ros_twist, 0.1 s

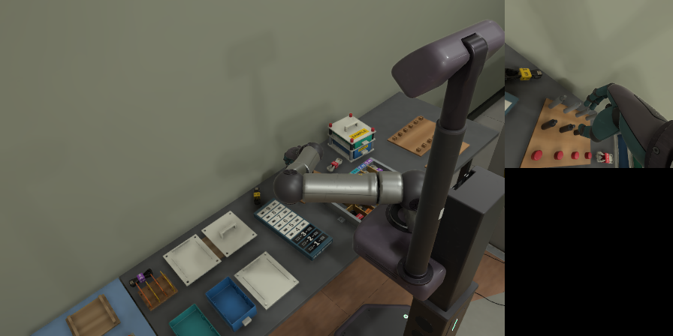R 636 -59 130, 15 -18 -97, 98 -7 17, 38, tips 15 20 125, 24 73 126, 6 73 125, -10 41 66, -21 39 60. Base. Camera -333 789 1298, 62 -41 -66, -63 -77 -12

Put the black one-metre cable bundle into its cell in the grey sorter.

twist: {linear: {x: 0.082, y: 0.104, z: 0.014}, angular: {x: 0.12, y: -0.07, z: 0.69}}
gripper: {position: 0.037}
thumb: {thumb_x: 0.000, thumb_y: 0.000, thumb_z: 0.000}
index: {index_x: 0.000, index_y: 0.000, index_z: 0.000}
middle: {middle_x: 0.000, middle_y: 0.000, middle_z: 0.000}
ring: {ring_x: 0.000, ring_y: 0.000, ring_z: 0.000}
little: {little_x: 0.000, little_y: 0.000, little_z: 0.000}
cmd_vel: {linear: {x: 0.000, y: 0.000}, angular: {z: 0.00}}
